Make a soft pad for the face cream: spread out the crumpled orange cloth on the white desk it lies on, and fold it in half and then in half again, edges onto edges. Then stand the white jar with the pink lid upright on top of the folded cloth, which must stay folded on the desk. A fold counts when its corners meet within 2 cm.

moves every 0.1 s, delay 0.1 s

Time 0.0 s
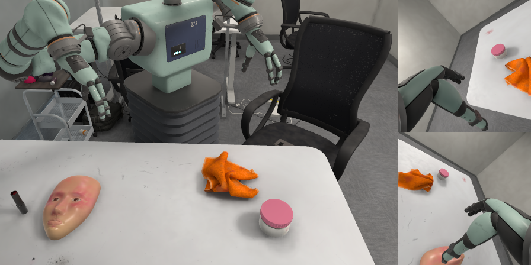C538 R442590391500600500569500427081t513490603i518589604m503590605e373586438 L540590429500600500431500573081t513510603i518411604m503411605e553526513

R500498502 L500498502
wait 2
Re501503499 Le499504500
R500497502e502505498 L500498502e499506501
Re503506497 Le499508501
Re503505497 Le499508502
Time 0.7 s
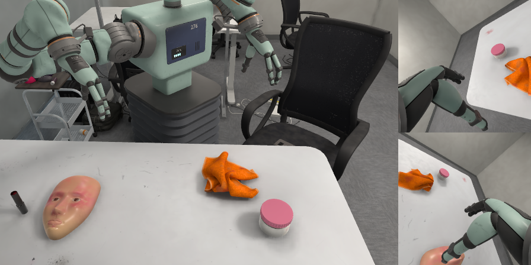C538 R442589391500600500569500427081t513490603i518589604m503590605e374587438 L540590429500600500431500573081t513510603i518411604m503411605e553528514

Re503507497 Le499509502
Re504508496 Le499510502
Re505509495 Le499512502
Re506510495 L500497502e498514502
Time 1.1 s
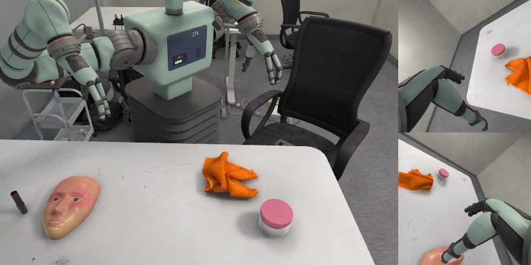C538 R442589391500600500569500427081t513490603i518589604m503590605e375590436 L540590429500600500431500573081t513510603i518411604m503411605e553531515

Re506510494 Le498514502
R500497502e507510494 L500497502e498514501
Re507510494 Le499514501
Re507510494 Le499515501
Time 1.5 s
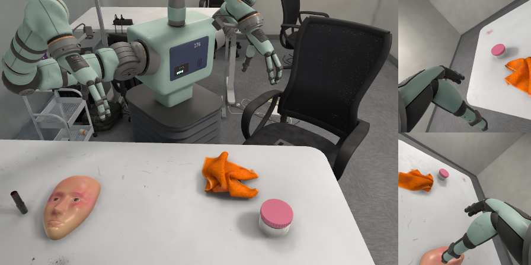C538 R442589391500600500569500427081t513490603i518589604m503590605e378594434 L540590429500600500431500573081t513510603i518411604m503411605e553538516

Re508510493 Le498515500
Re509511493 Le498516500
Re509511492 Le498516499
Re510511492 Le498516499
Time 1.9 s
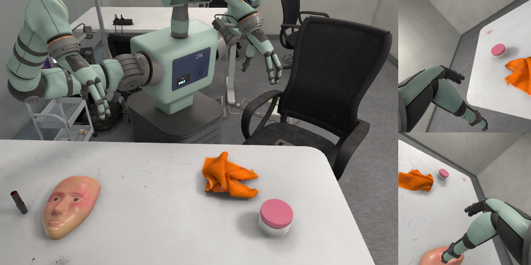C538 R442589391500600500569500427081t513490603i518589604m503590605e381599431 L540590429500600500431500573081t513510603i518411604m503411605e552544517

R500498502e510511492 L500498502e498516499
Re511511492 Le498517498
Re511511492 L500499502e498518498
R500499502e512511491 Le497518497
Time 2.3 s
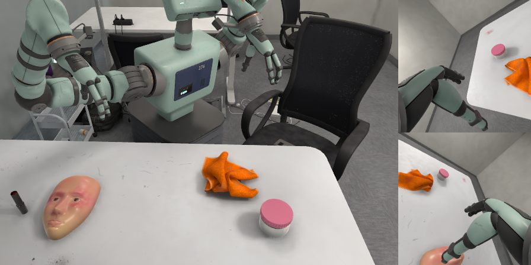C538 R442589391500600500569500427081t513490603i518589604m503590605e386603427 L540590429500600500431500573081t513510603i518411604m503411605e552551517

Re511509492 Le497515497
Re508507494 Le498512497
Re505504498 L500499502e499509497
R500499502e502502500 L500500502e499508497
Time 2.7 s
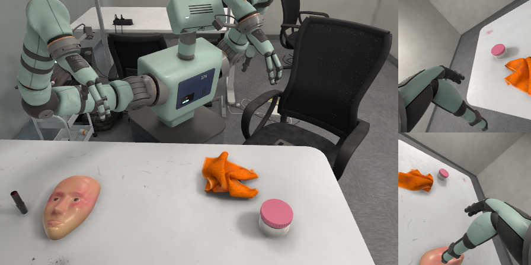C538 R442589391500600500569500427081t513490603i518589604m503590605e391607424 L540590429500600500431500573081t513510603i518411604m503411605e551558516

Le499506497
hold
hold
hold
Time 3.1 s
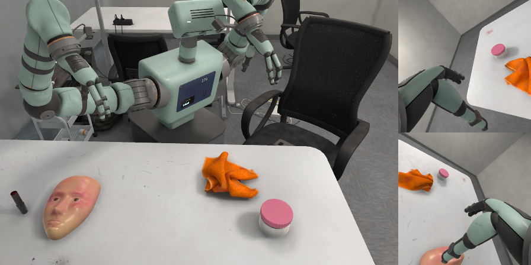C538 R442590391500600500569500427081t513490603i518589604m503590605e392608424 L540590429500600500431500573081t513510603i518411604m503411605e551560516

hold
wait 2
R502500502
R504501502500499501500
R507503501500498501500
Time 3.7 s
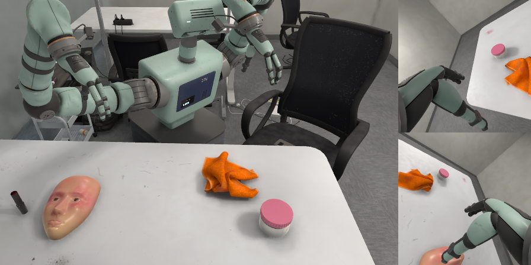C538 R442590391500600500569500427081t513490603i518589604m503590605e392608424 L540590429500600500431500573081t513510603i518411604m503411605e551560516

R510505500500498501500 L500499502
R513506501500497501500
R515507501500497502500e505503494
R518509501499496502500e506503493
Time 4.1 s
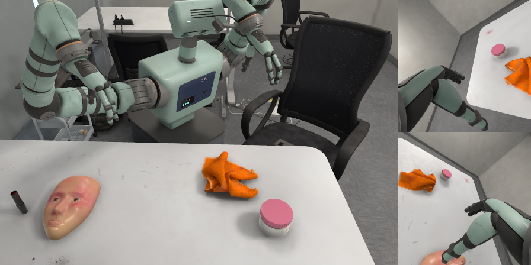C538 R445592390498600500571501429081t513490603i518589604m503590605e392608423 L540590429500600500431500573081t513510603i518411604m503411605e551560516

R520510500499496502500e505503494
R520510500499496502500e507501493
R520510499499497501500e506501494
R520510497e505503494
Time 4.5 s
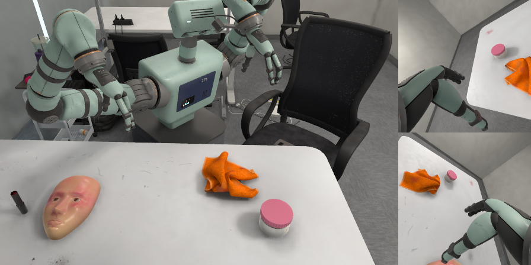C538 R455597390495600499575503434081t513490603i518589604m503590605e395609420 L540590429500600500431500573081t513510603i518411604m503411605e551560516

R518510495500501498500e506504493
R516509492500503497500e506505493
R515508489500504496500e506504493
R516506488500505495500e507506491
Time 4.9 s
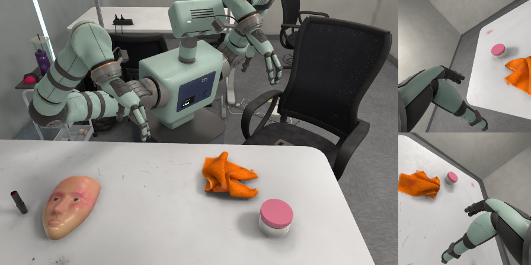C538 R463602387496600499574502433081t513490603i518589604m503590605e398610417 L540590429500600500431500573081t513510603i518411604m503411605e551560516

R516505488500506495500e508505491
R518505487499506495500e509504491
R520504487499506495500e509503491
R521502489499505495500e510501491
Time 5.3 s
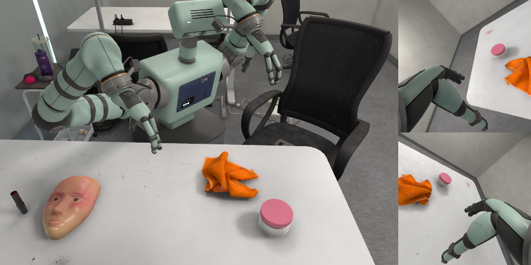C538 R470605380503600499568497427081t513490603i518589604m503590605e401612414 L540590429500600500431500573081t513510603i518411604m503411605e551560516

R522501490498505496500e511502490
R522500490497504496500e512501490
R523499491497503496500e512497492
R523497492496503496500e512495493
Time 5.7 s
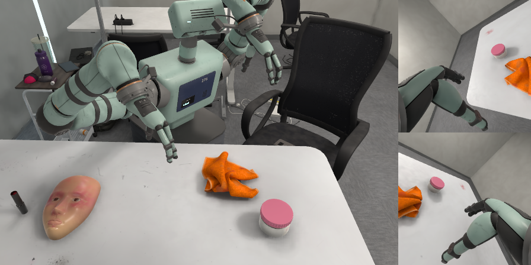C538 R480607375509600496563491422081t513490603i518589604m503590605e406611410 L540590429500600500431500573081t513510603i518411604m503411605e551560516

R522495494496503496500e511495494
R521494495495503497500e511493495
R519494496495503497500e510492496
R517493497495502497500e508491498
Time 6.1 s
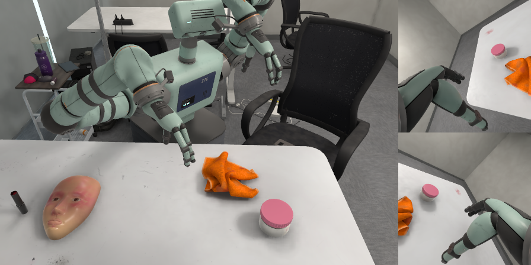C538 R490606371513599490558484420081t513490603i518589604m503590605e411608408 L540590429500600500431500573081t513510603i518411604m503411605e551560516

R515492498495502498500e508489499
R513491498494502498500e507489500
R512491498494501498500e505490501
R510492499495501498500e504492501
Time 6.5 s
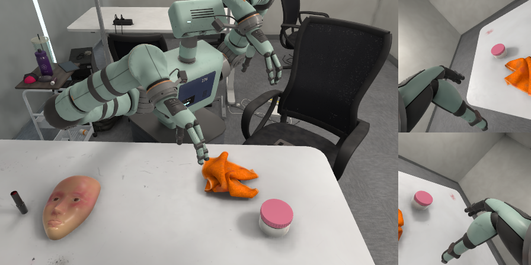C538 R496603369516597483555477420081t513490603i518589604m503590605e414603407 L540590429500600500431500573081t513510603i518411604m503411605e551560516

R508492500496502498500e504492501
R506492500496502499500e503493501
R505493500496501499500e503494501
R504494501497500499500e502495501
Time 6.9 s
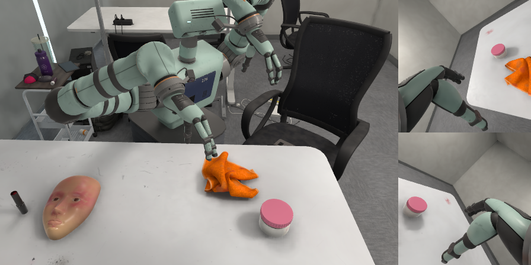C538 R501600367518595475552470420081t513490603i518589604m503590605e415599408 L540590429500600500431500573081t513510603i518411604m503411605e551560516

R503495501498500500500e501496501
R501496501498501500500
hold
hold
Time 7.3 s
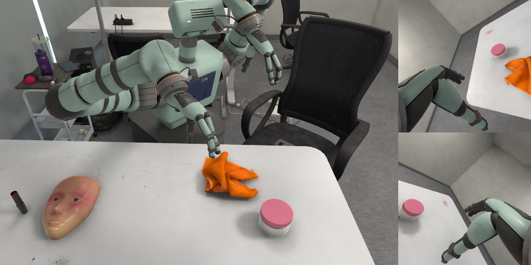C538 R502598367518594472552466421081t513490603i518589604m503590605e416598409 L540590429500600500431500573081t513510603i518411604m503411605e551560516

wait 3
R501497503
R501496504
R500497503
hold
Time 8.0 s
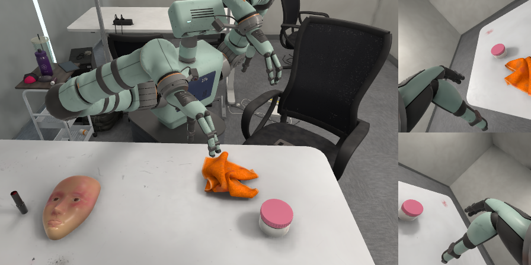C538 R502598367518594471551466421081t513490603i518589604m503590605e416597409 L540590429500600500431500573081t513510603i518411604m503411605e551560516

hold
R506502500501500501500 L496504499500502500500t500497501i500503501m500503500e504505494
R514507498503502502500 L490510496500504500500t500492501i500509501m500509500e507509489
R525514495506503503500 L484519491499507500500t500488501i500511501m500512500
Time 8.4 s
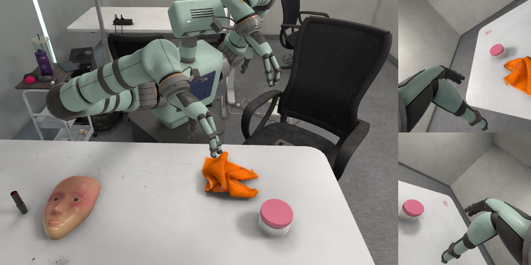C538 R503598367518594472551467421081t513490603i518589604m503590605e417597408 L539591429500600500432500574081t513510603i518411604m503411605e551560515

R533520493508504504500 L478527487499510500500t500488500i500512500m500512500
R538524492509505505500 L473531484500512500500t500489500i500510500m500512500
R541525491510506505500e547495490 L471533483500513500500t500489500i500511500m500512500
R542525491510506505500 L470534484499514500500t500487500i500511500m500512500
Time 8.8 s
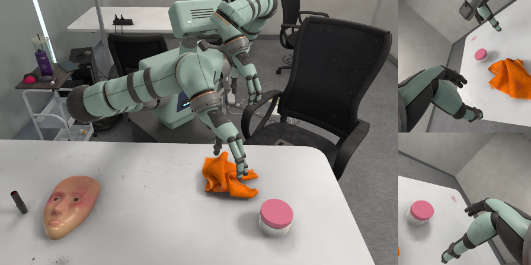C538 R519609363509598485547482414081t513490603i518589604m503590605e431596403 L528604421501600500445500584056t513495605i518427606m503427605e552565508

R541525492509506505500 L470534484499514501500t500498500i500501500m500501500
R538525493507505504500 L471534484499513501500t500491499i500504499m500502499
R534524493505504503500 L471534484499513500500t500500499i500503500m500502500
R528522494503502502500 L476534487499511500500t500496500i500505500m500505500
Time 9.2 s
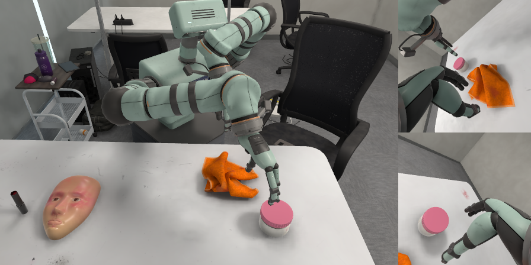C538 R536621359501600498541498409081t513490603i518589604m503590605e453596401 L515620413501600499463501593041t513486604i518434605m503433605e550572499

R522519496 L482533491499508500500t500498500i500504500m500504500
R516514498500500499500 L490530496499505501500t500491499i500505499
R510508500 L496527499t501479495i500513497m500506498
R505503501 L499520501t500499500i500502500m500501500
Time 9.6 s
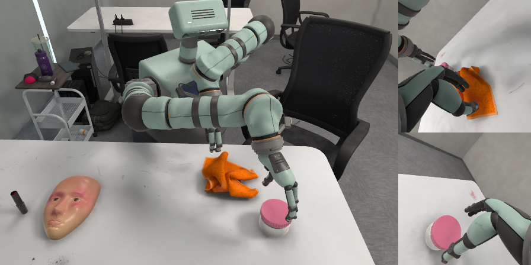C538 R545629357500600500539500408081t513490603i518589604m503590605e465599401 L509635409500600499474501596030t513481604i518440605m504437605e549579491

L500512502t500505501i500497501
L500505502
hold
hold
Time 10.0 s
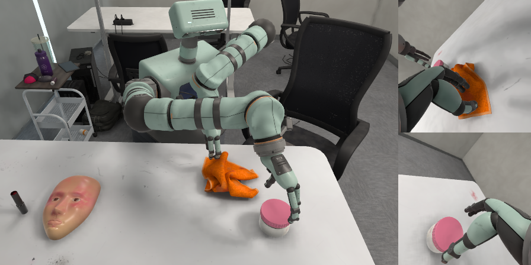C538 R545630357500600500540500408081t513490603i518589604m503590605e466600401 L508640409500600498474502596030t513481604i518439605m503438605e549582490

hold
Lt500501500
L500498502
L500497503
L500496503
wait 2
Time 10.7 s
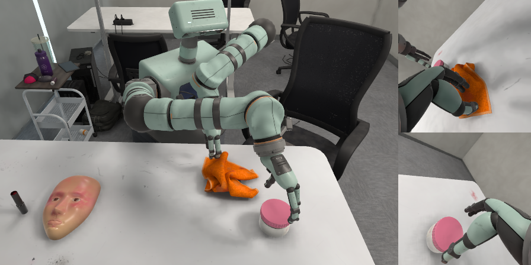C538 R545630357500600500540500408081t513490603i518589604m503590605e465600401 L508640410500600498474502596032t513483604i518439605m503438605e550582490

R499503502 L499503501500504499500t500499500i500502500m500501500
R499509502 L498508501500507499500t500497500
R499515501 L498514501500507500500t501490499i500507499m500503500
R500519501 L499517501500506500500t500498500i500502500m500501500
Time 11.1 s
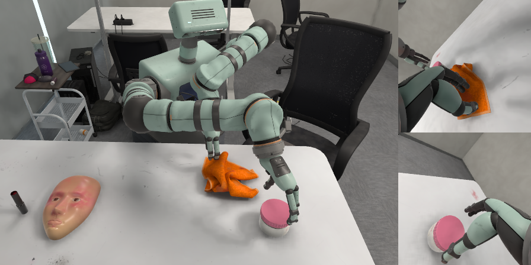C538 R545631357500600500540500408081t513490603i518589604m503590605e465601400 L508641409501600498477502597031t513482604i518440605m503439605e550583489

R500520502 L500517501t500501500i500499500
R500516502 L500514501500501500500
R500511502 L500509502
R500506502 L500505502
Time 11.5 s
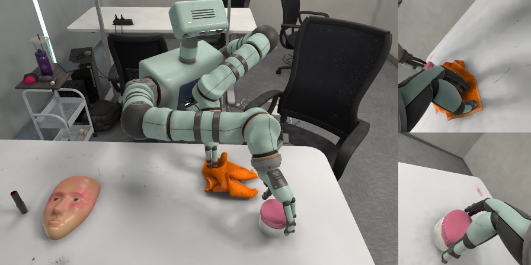C538 R545640357500600500540500408081t513490603i518589604m503590605e463605398 L508649409501600499484501599026t513479604i518442605m504440605e552586487

R500502502
Lt500502501
R500499501 Lt500503501
hold
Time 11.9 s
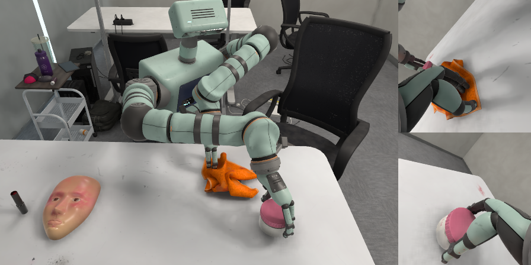C538 R545643357500600500540500408081t513490603i518589604m503590605e463606398 L508650409500600499484501599027t513479604i518440605m503440605e552587487

Lt500504501
L500502502499500500500
Rt500502501i500498501m500497500 L500502502498500500500t500501501i500502500m500502500
Rt500505501i500495501m500495500 Lt500498501i500505500m500504500
Rm500495500 Lm500504500
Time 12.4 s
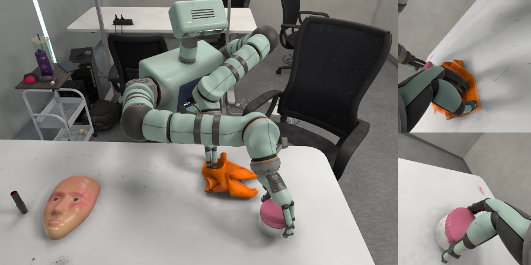C538 R545643357500600500540500408081t513490604i518588605m503588605e463606398 L508650409500600497484503599026t513479604i518441605m504441605e552587487

Rt500505501i500494501m500495500 L500502501499500499500t500497500i500505500m500504500
Rt500506500i500501500m500495500 Lt500496500i500505500m500504500
Ri500501500m500495500 Lt500495500i500505500m500504500
Rt500499500m500495500 Li500505500m500504500
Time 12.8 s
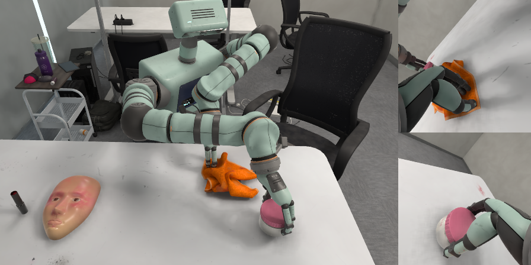C538 R545643357500600500540500408075t513496605i518584605m503583605e463606398 L507650409501600497484503599019t512477604i518446605m504445605e552586487

Rt500498500m500495500 Lt501496500i500505500m500504500
Rm500495500 Lt501496500i500505500m500504500
Rm500495500 Lt501495500i500505500m500505500
Rt500511502i500493502m500498500 Li500506500m500505500
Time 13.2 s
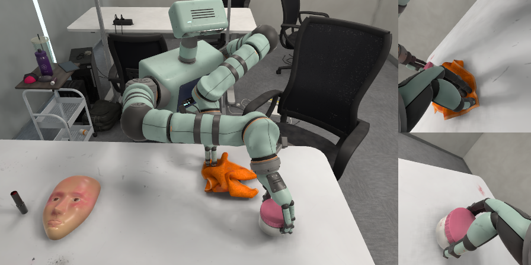C538 R545643357500600500540500408074t513495604i518585605m503577605e463606398 L508650409501600497484503599008t512473604i518453606m504450605e552586487

Rt500523501i499486502m500495499 Lt500496500i500506499m500505500
Rt501532500i499481502m500492499 Lt500495500i500506498m500505500
Rm500490499 Li500505498m500505500
Rt501527499i500483501m500488499 Lt501500500m500505500
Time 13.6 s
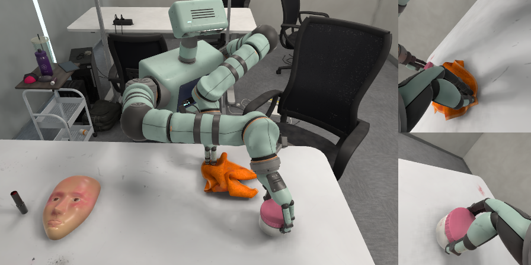C538 R545643357500600500540500408065t513501605i517580606m503577605e463606398 L507650409501600497484503599000t512469605i518459605m504456605e552586487

Lm500505500
Ri500485501 Li500502500m500504500
R500499501
Lt501499500i500499501m500501500
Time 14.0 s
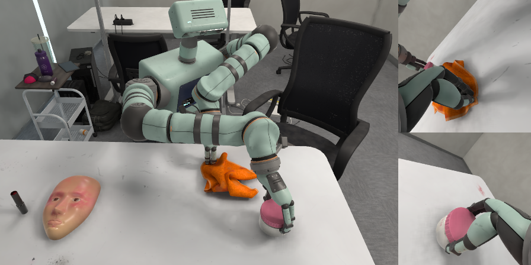C538 R545643357500600500540500408064t513501605i518579606m503577605e463606398 L508650409501600497484503599000t512469604i518460605m503461606e552586487

Lt501489497i499504498m500503498
Lt503479492i498511495m501507496
Lt504473487i498515492m501509494
R500498501 L501501501t505474487i498515492
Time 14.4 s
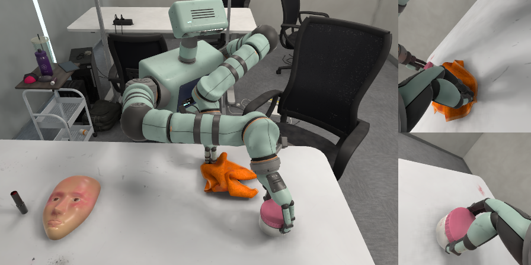C538 R545643357500600500540500408064t513501605i518579606m503577605e463606398 L508650409501600497484503599000t511465603i518462604m503464604e552586487

R498494499 L501496501m502507496
R495488497 L500491502t505478489
R488484492500501500500 L500483502
R479483485500503500500 L500476502
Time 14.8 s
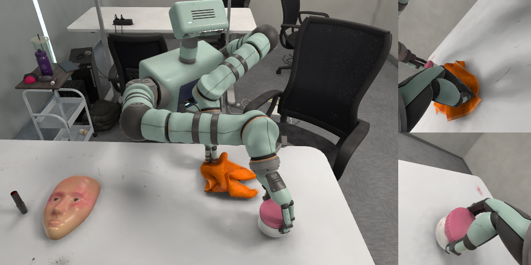C538 R544640355500600500539500408064t513501605i518579606m503577605e463605398 L508648409501600497484503599000t511461602i517463604m503463605e552586488

R470488478500505500500 L502471502
R464495472499507500500e485500498 L505469502
R462498470499508500500 L508466501t503495499i500502499m501499499
R462499470500507501500 L509465500
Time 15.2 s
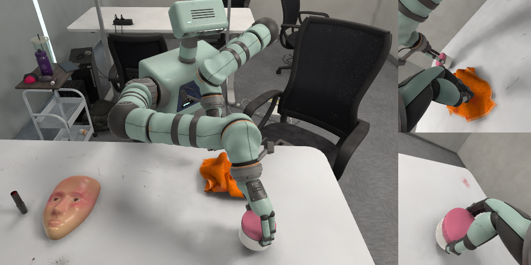C538 R532637345501600500533500406064t513501605i518579606m503577605e456604398 L509637409501600497484504599000t511460602i517463604m503463605e552581491

R466502473500506501500 L509465500t502497499i499502499m501498499
R471504478500505500500 L510464501t503490495i498508496m501502498
R480508486 L510464501499499500500t502493496i499507497m500501499
R490509493499501500500 L510464501498498500500t501499498i500504498m499500500
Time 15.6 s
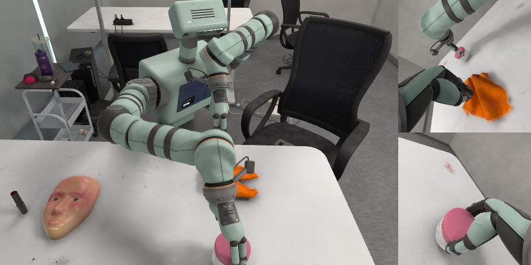C538 R516639332500600501523501403064t513501605i518579606m503576605e450606397 L514620408501600497484504599000t511460603i517459605m504461604e553577495

R496508498 L511465501497496499500t500503500i501501500m499498501
R499505501 L512465501495494498500
L511466501494493498500t500503500
R501503502 L512466501495493499500i500501500
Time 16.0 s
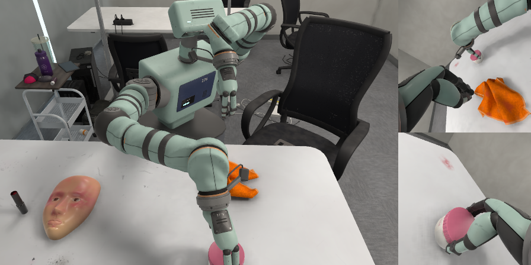C538 R514642330501600500523500403064t512501605i518579606m503576605e448608396 L518605408503600491477510597000t512462602i519458606m503460604e551572498

L512466500495493499500
Rt501520500i499489501m501492500 L512465500494493498500
Rt500507501i500496501m500497500 L512465500494494498500
Rt500499500i500501500m500501500 L511467501494494498500
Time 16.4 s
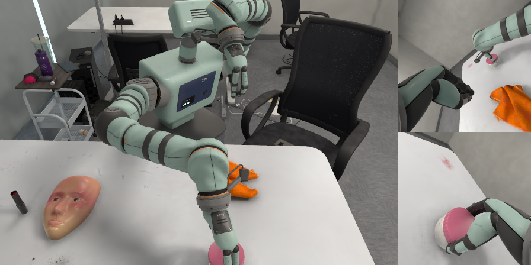C538 R514642330501600500523500403064t512501605i518579606m503577606e448608396 L524590407506598483468518593000t512463602i519459605m503460604e547568501

Rt500499500i500501500m500501500 L509474501495495498500t499502500
Rt501498500i500501500m500502499 L507481501497496499500i500499500
Ri500501501m500502500 L503489501
R501499502t501495500i500503500m500507500 Lm499498501
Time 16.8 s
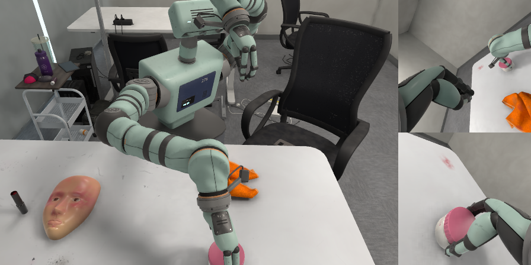C538 R514643330500600500523500403071t512498605i518583606m503579605e448608396 L527580407509597478462524589000t511463601i519460605m503460604e543566503

R500493502t501492498i500505498m500511500 L500499502i501498501
R500486502t501492498i500505498
R499476504t501494498i500504498
R497468507501498498500t500505501i500499500m501496500
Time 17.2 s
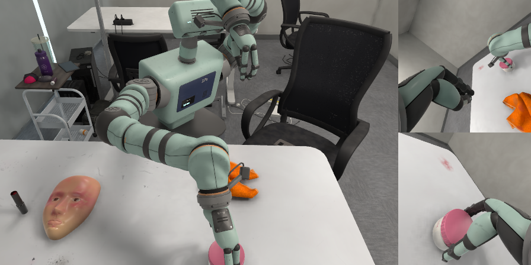C538 R514640330500600500523500403081t512491604i518586605m503588605e448607396 L527580407510597478462524589000t510464601i519459605m502458605e543566503

R491467513502496495500t500513501i500493500m501490500 Lt501496499i500502499m501502499
R484471519502493493500t500517501i500490500m501488500 Lt502487495i498510496m501505498
R477477526503490490500t500514500m500488500 Lt503479489i497515492m501508495
R473481531505489487500t500511500i500492499m500488500e452498511 Lt501486494i498508496m501505497
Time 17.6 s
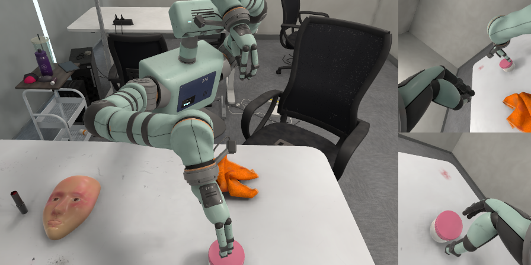C538 R510627336509600503531500405064t513502604i518577606m504579605e441603398 L527580407510597478462524589000t511462601i520463604m502459605e543566503

R472485536506488487500t500506500i500491500m500493500e451499515 Lt500497499i499500500m502502499
R473487540506488487500t500504500i500495500m500495500 Lt500506502i501494502m501500500
R474490544506488488500t500501500i500499500m500499500 Lt499506502m501501500
R474493547507488488500t500507500i500497500m500498500 Li500497501
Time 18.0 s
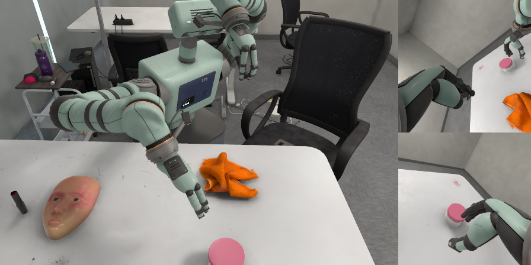C538 R499621350525596512545499411048t513510604i518570605m504571605e419603405 L527580407510597478462524589000t511459600i520462604m502458605e543566503

R473495548507488488500t500501500i500498500m500498500
R473495548507489488500t500507500i500495500m500497500 Lt499504501
R474495546507489489500t500498500i500499500m500499500
R477495542506489490500 Lt498504501m501501499
